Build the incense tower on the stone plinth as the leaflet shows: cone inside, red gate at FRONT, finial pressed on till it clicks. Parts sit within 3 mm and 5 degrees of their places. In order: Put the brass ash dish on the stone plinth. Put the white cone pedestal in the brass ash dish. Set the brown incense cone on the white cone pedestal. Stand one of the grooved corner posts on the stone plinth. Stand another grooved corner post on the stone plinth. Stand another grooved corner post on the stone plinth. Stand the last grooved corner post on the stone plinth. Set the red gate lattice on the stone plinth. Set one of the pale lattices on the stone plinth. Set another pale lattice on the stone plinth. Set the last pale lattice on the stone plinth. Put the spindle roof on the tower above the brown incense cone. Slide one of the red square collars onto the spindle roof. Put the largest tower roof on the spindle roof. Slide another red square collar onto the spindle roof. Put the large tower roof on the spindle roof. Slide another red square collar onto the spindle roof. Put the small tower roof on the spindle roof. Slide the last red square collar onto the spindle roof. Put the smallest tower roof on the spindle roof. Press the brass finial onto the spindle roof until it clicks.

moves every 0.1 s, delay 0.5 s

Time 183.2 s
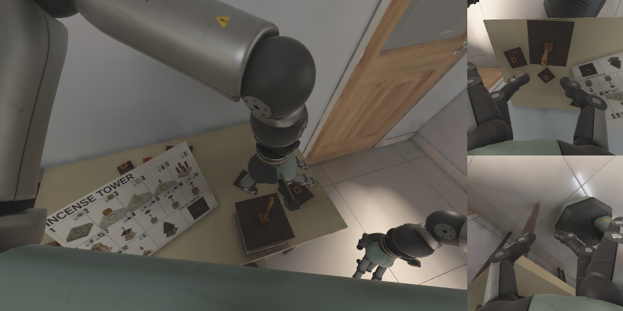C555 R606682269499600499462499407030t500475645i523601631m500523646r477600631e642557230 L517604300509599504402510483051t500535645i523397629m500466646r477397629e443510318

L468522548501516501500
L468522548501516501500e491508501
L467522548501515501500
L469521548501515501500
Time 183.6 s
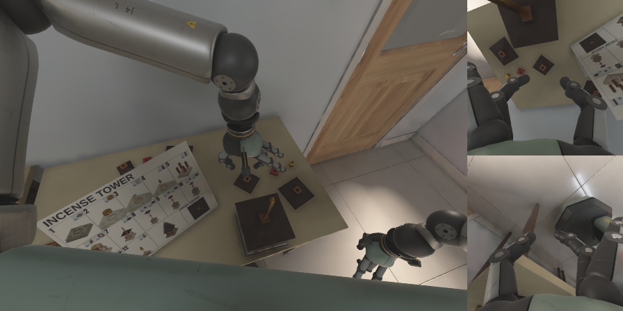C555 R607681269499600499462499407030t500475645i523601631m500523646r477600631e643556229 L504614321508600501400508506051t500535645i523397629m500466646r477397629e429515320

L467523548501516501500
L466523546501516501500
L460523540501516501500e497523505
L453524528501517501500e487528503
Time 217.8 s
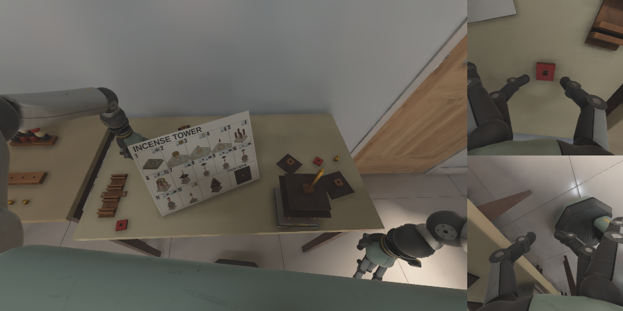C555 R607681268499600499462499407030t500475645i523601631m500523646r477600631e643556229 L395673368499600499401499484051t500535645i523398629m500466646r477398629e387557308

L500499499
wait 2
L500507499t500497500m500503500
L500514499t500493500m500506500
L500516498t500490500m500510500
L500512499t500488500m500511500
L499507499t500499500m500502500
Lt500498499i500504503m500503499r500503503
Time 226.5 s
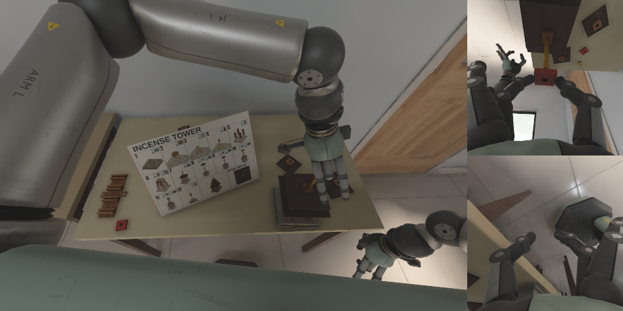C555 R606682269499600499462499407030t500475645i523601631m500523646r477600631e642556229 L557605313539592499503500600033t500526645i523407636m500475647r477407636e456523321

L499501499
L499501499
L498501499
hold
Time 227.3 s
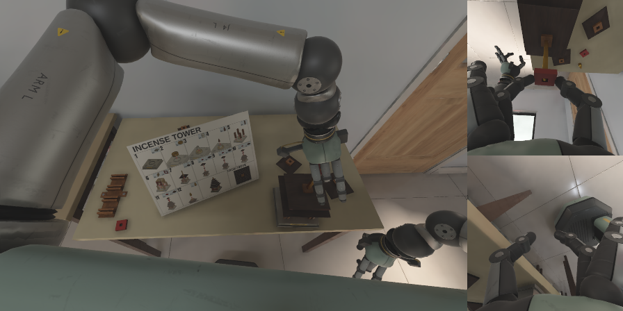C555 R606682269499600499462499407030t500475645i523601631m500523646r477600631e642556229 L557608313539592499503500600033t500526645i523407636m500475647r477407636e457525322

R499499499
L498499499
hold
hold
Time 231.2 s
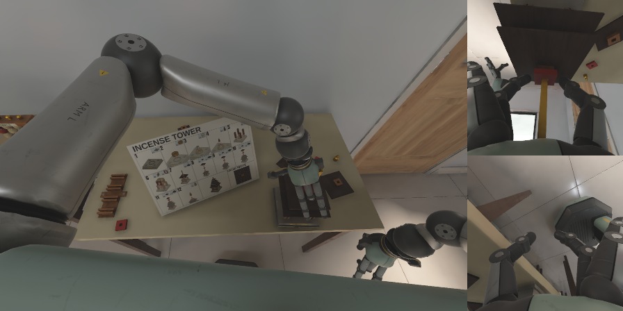C555 R606682269499600499462499407030t500475645i523601631m500523646r477600631e642556229 L557635313544590498504500600046t500533645i523401632m500469647r477400632e456543325

R499484549500486508500 L476483498500500502500
R500482555500485509500 L464498494500500506500r500497498
R500481556500484509500 L452515490501500509500e482494501
R500481557500483510500 L446523487501500511500r500496496
R499481557500483510500e486499548 L446523487500500511500r500498498
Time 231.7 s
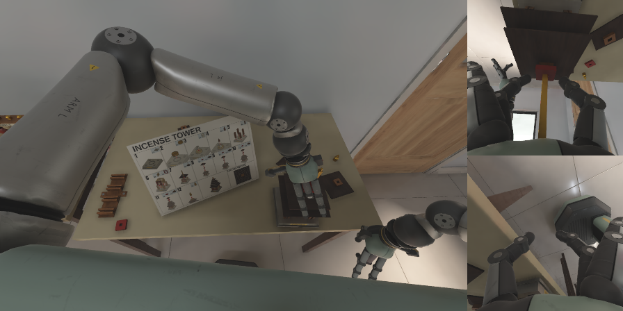C555 R606679276495600499469497405038t500472645i523601631m500527646r477600631e642557231 L553630313544590498504500600046t500533645i523400632m500469647r477400632e453541325

R499482557501484509500 L446524488500500511500
R499482558501484509500 L445525488501500511500
R499487552500485509500 L445524487500500512500
R499493545500487507500 L447523487500500512500e491503500
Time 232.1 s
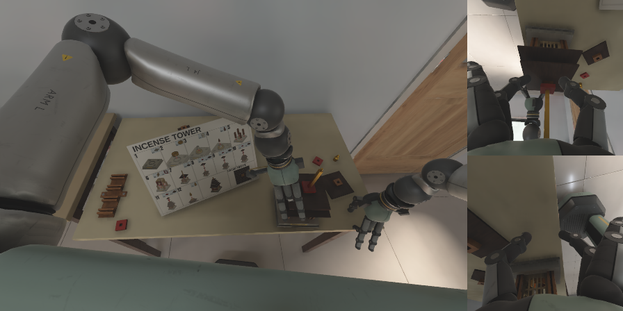C555 R607672300481598496493495400045t500468645i523601631m500531646r477600631e640558244 L536632310535594499503500600046t500533645i523400632m500469647r477399631e445537326

R500505527501492504500 L449523488501500511500
R500515509 L452521489501500510500
R501513498 L463516490500500507500
L475510492500500505500
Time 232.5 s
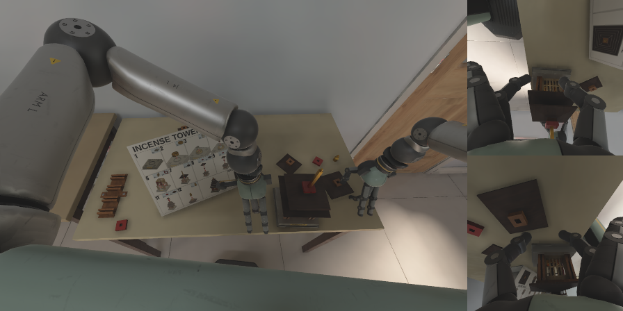C555 R607665325468594490518496402045t500468645i523601631m500531646r477600631e633558265 L513643305519598500504499600046t500533645i523400632m500469647r477397629e437538326

L488505497500500503500
L496501499
hold
hold
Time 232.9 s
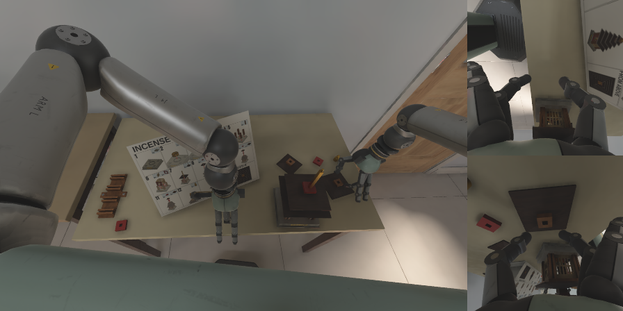C555 R607669335464592487528497404045t500468645i523601631m500531646r477600631e623561280 L491652300504600500504500600046t500533645i523400632m500469647r477397629e433541325

hold
hold
R498498498 L499500499
hold
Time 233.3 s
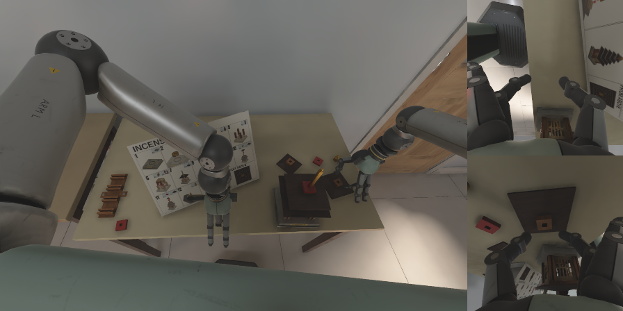C555 R607669335464592487528498404045t500468645i523601631m500531646r477600631e623562280 L487654300500600500504500600046t500533645i523400632m500469647r477397629e431542326

hold
hold
R499506498t500503500i500502498m500497500r500502498
R499513498t500507500m500494500
R499515499t500510500m500490500
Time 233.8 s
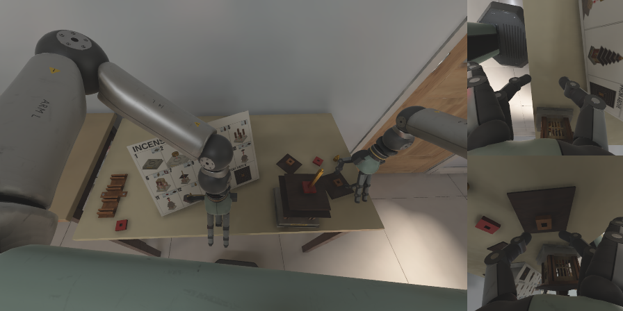C555 R607669335464592487528498404045t500468645i523601631m500531646r477600631e623562280 L487655300500600500504500600046t500533645i523400632m500469647r477397629e431542326

R499513499t500512500m500489500
R499507499t500506500m500495500
Rt500504499i500502498m500494499r500502498
Rt500507497i500499501m500488495r500499500
Rt500510496i500496504m500482493r500496503
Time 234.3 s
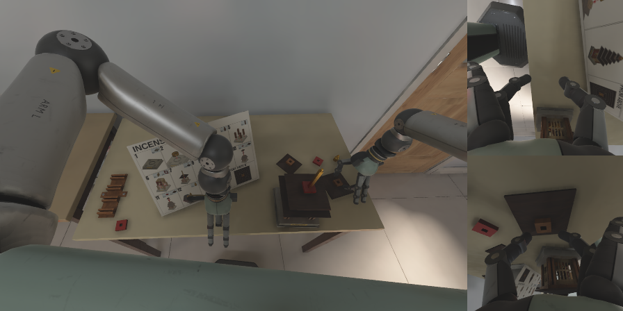C555 R607672334464592487528497404042t500469645i523600631m500529646r477600632e622563281 L487655300500600500504500600046t500533645i523400632m500469647r477397629e431542326

Rt500506498i500493505m500491497r500494504
Ri500493506r500495504
Ri500493505r500497502
Ri500493504
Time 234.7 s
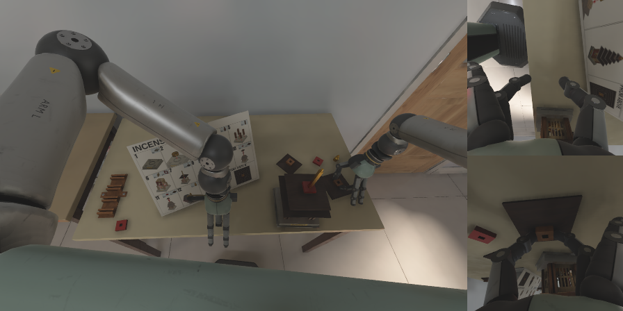C555 R607676334464592487528497404026t500478645i523600632m500521646r477599632e621566282 L487655300500600500504500600046t500533645i523400632m500469647r477397629e431542326

Ri500493504
Ri500494503r500498501
Ri500493503r500497502
hold
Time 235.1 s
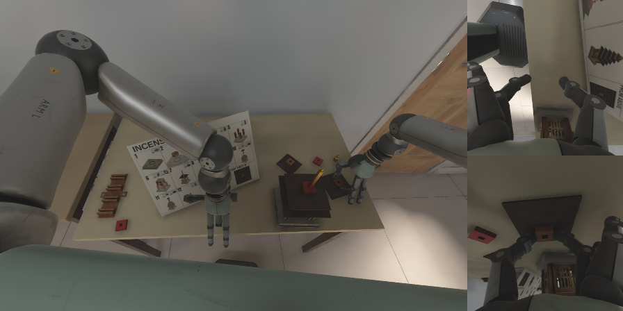C555 R607676334464592487528497404024t500478644i523593637m500519646r477590639e621566282 L487655300500600500504500600046t500533645i523400632m500469647r477397629e431542326

Ri500494503r500496502
Ri500496502r500498501
hold
Rr500498501
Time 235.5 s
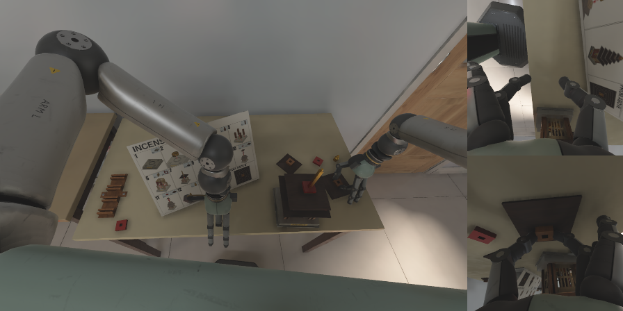C555 R607676334464592487528497404024t500478644i523585642m500519646r477588640e621566282 L487655300500600500504500600046t500533645i523400632m500469647r477397629e431542326

hold
hold
hold
Rr500498501
hold
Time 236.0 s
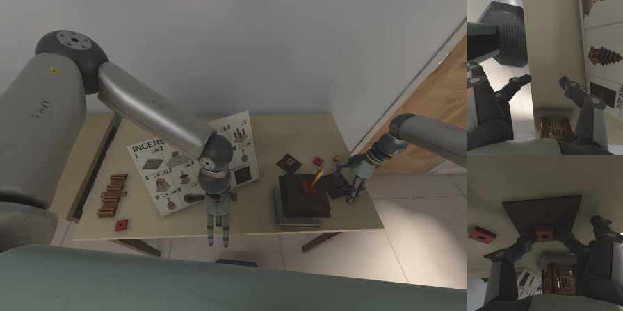C555 R607676334464592487528497404024t500478644i523578645m500519646r477583643e621566282 L487655300500600500504500600046t500533645i523400632m500469647r477397629e431542326

hold
R499486499
R499472498
R499457498
R499446498
R499440499t500508498m500489497r500499500e509468494
R498439499t500509498m500487496e506463496
R498439499t500511497m500484495r500499500e503459497
R499438499t500512496m500482493r500497501e499460497
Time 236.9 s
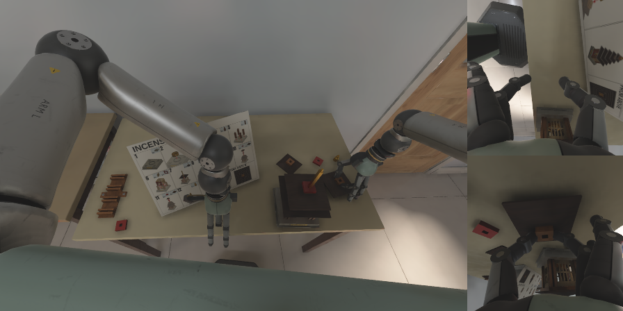C555 R607670334464593487528498404024t500478644i523578645m500520646r477582644e623562280 L487655300500600500504500600046t500533645i523400632m500469647r477397629e431542325

R498438499t500513495m500480492e496460498
R496439497499500500500t500514495m500479492e495461496
R487440494500502500500m500478492e497464492
R477447488499504500500e500470486
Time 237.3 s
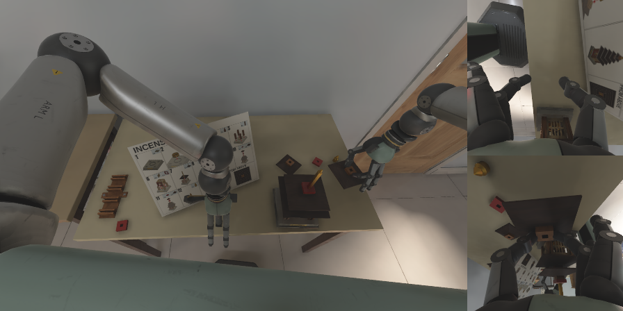C555 R607648335464593488528498404023t500479644i523578645m500520646r477580644e628550275 L487656300500600500504500600046t500533645i523400632m500469647r477397629e431544326

R465460481499506500500e506483480
R454472476500508500500e510495478
R448481473500509500500e511502479
R446486472500510501500e508504484
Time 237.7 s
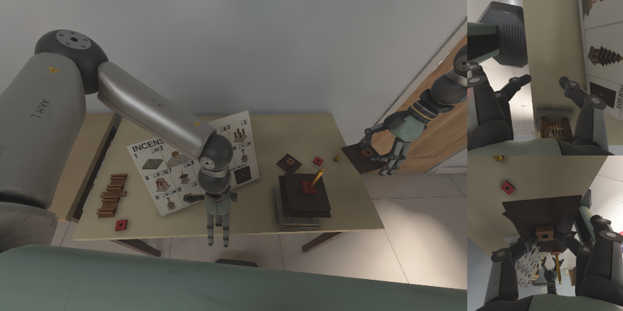C555 R607619334464593487528498404023t500479644i523578645m500519646r477578645e629531271 L487654300500600500504500600046t500533645i523400632m500469647r477397629e431542326

R445488473500510501500
R447489474500509501500
R451494476499509501500
R459501479499507501500
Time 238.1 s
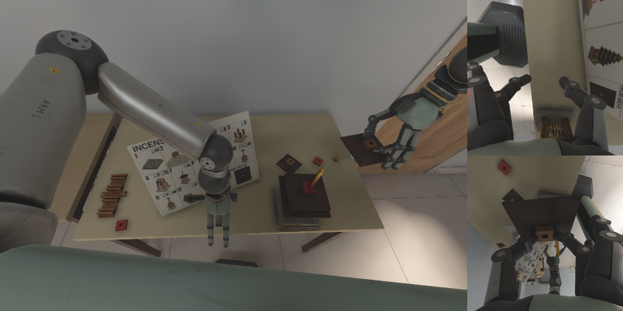C555 R593602328464593491519497402022t500479644i523578645m500519646r477578645e632523261 L487655300500600500504500600046t500533645i523400632m500469647r477397629e431542326

R475509488500504500500
R491514496
R498510499500500501500
hold
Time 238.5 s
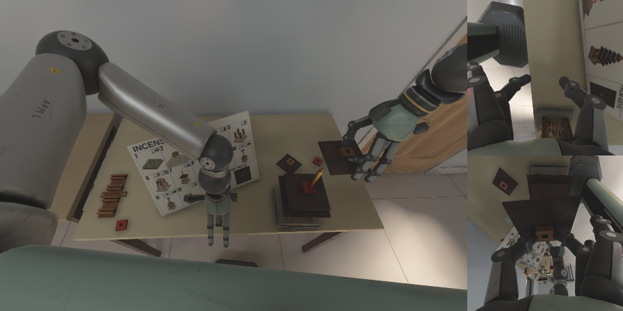C555 R570597317463593497504498400022t500479644i523578645m500519646r477578645e635524255 L487655300500600500504500600046t500533645i523400632m500469647r477397629e431543326

hold
hold
R499502499
R499505500499499499500
